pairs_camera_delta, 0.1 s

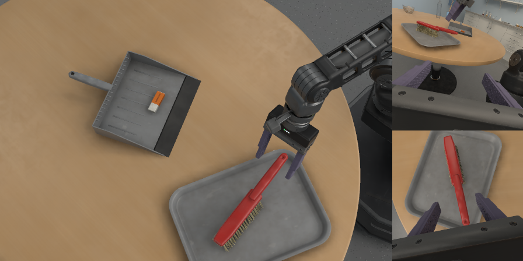R 189 77 1538, -20 67 71, -78 -55 30, 76. L 612 178 1505, -85 -24 46, 40 -87 30, 110. Camera 2346, -8 -39 -92

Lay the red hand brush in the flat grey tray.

R: position x=+14 y=-24 z=-21 rotation rx=+0.3 ry=+0.2 rz=-0.1 grip=+3 | L: position x=+0 y=+0 z=+0 rotation rx=-0.1 ry=+0.0 rz=-0.1
